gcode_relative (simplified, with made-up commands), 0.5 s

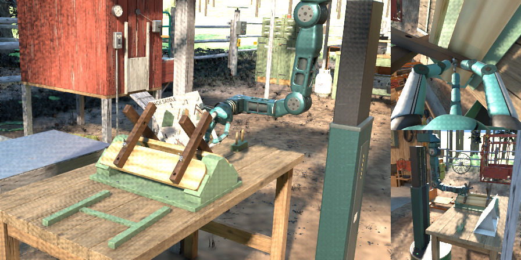R 377 198 162, 3 71 -71, -17 -69 -70, 24, tips 0 -21 152, 17 10 153, -18 10 152. Base. Camera -481 1747 641, 50 -83 -25, -85 -52 4

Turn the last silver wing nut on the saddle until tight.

G91 G1 X3.6 Y10.8 Z-12.1 A-0.6 B-7.8 C8.0 S24.7
